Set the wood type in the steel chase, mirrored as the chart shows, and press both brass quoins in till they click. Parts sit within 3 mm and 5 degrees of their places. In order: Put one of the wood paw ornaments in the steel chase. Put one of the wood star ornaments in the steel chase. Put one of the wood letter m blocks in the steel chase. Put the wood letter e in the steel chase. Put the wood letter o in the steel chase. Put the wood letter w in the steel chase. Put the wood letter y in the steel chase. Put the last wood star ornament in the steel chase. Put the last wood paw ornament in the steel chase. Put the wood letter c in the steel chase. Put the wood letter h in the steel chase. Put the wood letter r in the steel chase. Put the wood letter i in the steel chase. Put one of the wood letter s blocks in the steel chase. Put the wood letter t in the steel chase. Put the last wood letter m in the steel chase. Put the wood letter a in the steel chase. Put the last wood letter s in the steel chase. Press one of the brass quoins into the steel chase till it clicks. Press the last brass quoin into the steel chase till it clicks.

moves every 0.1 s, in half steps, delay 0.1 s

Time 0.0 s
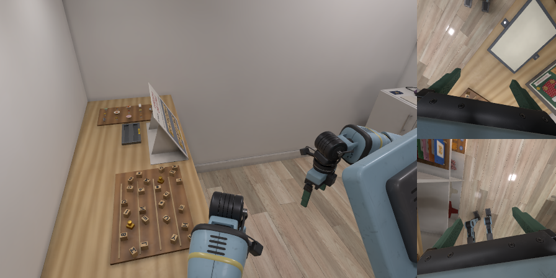C534 R593675412500600500575500566110e668633426 L510674351500600500424500435110e500632275

hold
R500496500 L500496500
R500486500e494512506 L500486500e494510506
R500474500e492512509 L500472500e491512506
R500464500e491500506 L498464499e493500507
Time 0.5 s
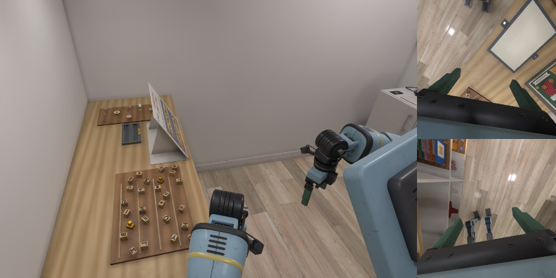C534 R593672412500600500575500566110e667634427 L511672351500600500424500435110e499633276

R500454500502500501500e492488502 L501454498502500501500e497488508
R500448500e491484499 L501448498e500482507
R501458498e491482499 L500458500e502480508
R500462500e495476497 L500462500e501476506
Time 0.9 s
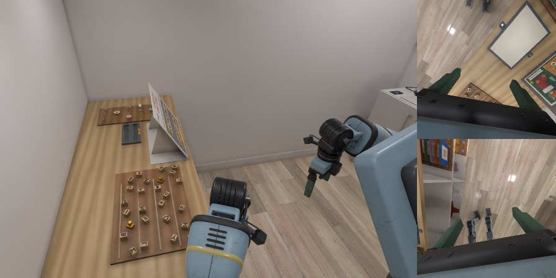C534 R593661412499600501575500566110e665631428 L511660351500600501424501435110e499630277

R500460500e498472496 L500460500499500502500e503472507
R503458499e498468496 L500458500e505468503
R503452499e497464493 L500452500e506464502
R500460500502500501500e499468494 L500460500e506468499
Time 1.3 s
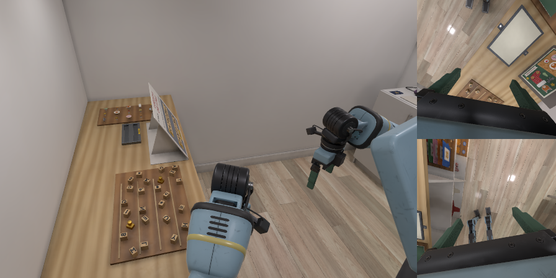C534 R593651412499600501575500566110e665624426 L511650351499600501424500435110e500623278

R500460500e498468492 L501458498502500501500e506468502
R500458500e499464490 L500458500e508464498
R500456500e500460488 L500456500e510460499
R501454498e501458487 L501454498e513458499
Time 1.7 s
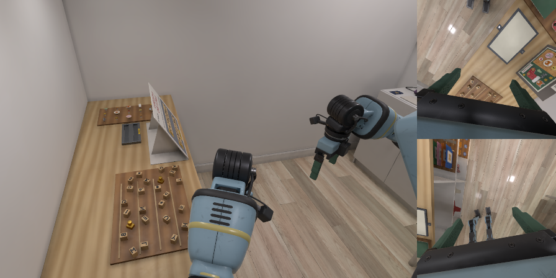C534 R593643412499600501575500566110e664618425 L511642351498600502424500435110e501617278

R501458498e503460485 L501458498e514460497
R500460500e502460482 L500460500e515460498
R499462502e503462481 L499462502e519460500
R499472502e502468478 L499474502498500499500e520466499
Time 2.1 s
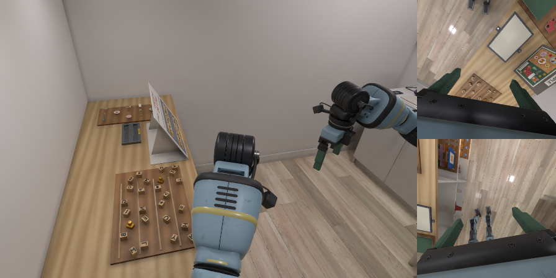C534 R593632412499600501575500566110e665607421 L511631351498600502424500435110e505606278

R499488502498500499500e503476481 L499488502e520476499
R498502503497500498500e499494487 L496502502498500499500e512494503
R498508503e495508497 L496510502e504508505
R499504502
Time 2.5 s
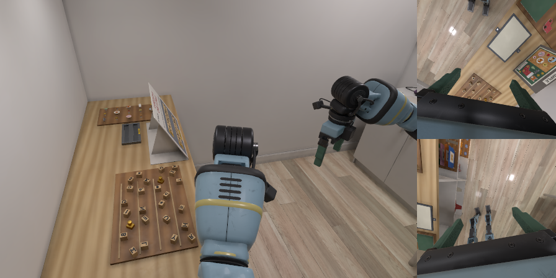C534 R593631412500600499575500567110e665604418 L511631351500600500424500435110e508603278

L500494500500500500500
hold
L503494499
B501499500
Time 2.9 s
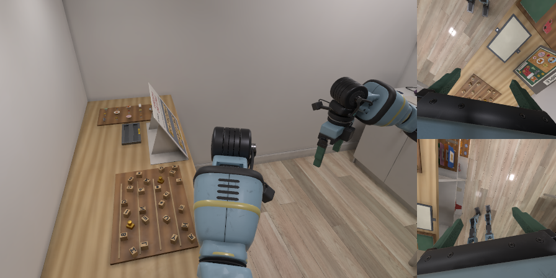C534 R593631412500600500575500567110e665605418 L511631351500600500424500435110e508604279

B503498501
B507496501
B511494502
B514492503
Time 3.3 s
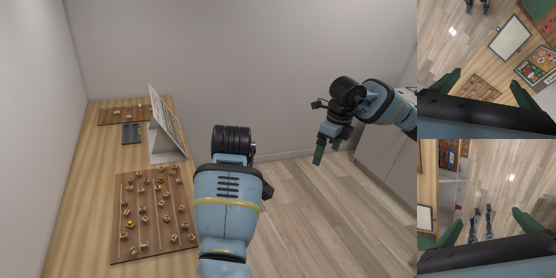C534 R592631414500600500575500567110e664605420 L510631353500600500424500435110e508604280

B517489503
B520487503
B523486504
B527484505
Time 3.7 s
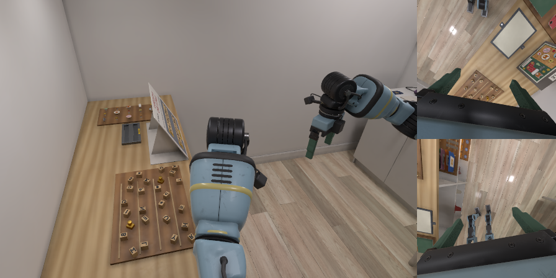C534 R589631425500600500574500568110e661605432 L508631363500600500425500434110e506604290

B530482506
B533480506
B536479506
B539477507
